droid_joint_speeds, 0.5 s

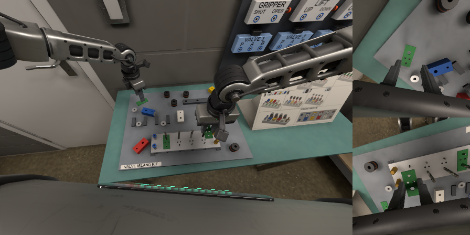R joints 103 31 -118 127 -94 67 -95, 311 -97 949, 0 0 -100, -15 99 0, 27. L joints 95 33 -123 80 -79 62 -6, 508 215 891, 0 0 -100, -75 -66 0, 44. Torso joints 470. Base. Head 4 57. Camera 110 5 1329, 54 4 -84, 7 -100 0

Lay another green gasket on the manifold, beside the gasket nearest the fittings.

[0.00, 0.00, 0.00, 0.00, 0.00, 0.00, 0.00, 1.00, -0.06, -0.02, 0.01, -0.10, 0.01, -0.02, -0.13, 0.60, 0.000, 0.000, 0.000, 0.000, 0.00, 0.00]
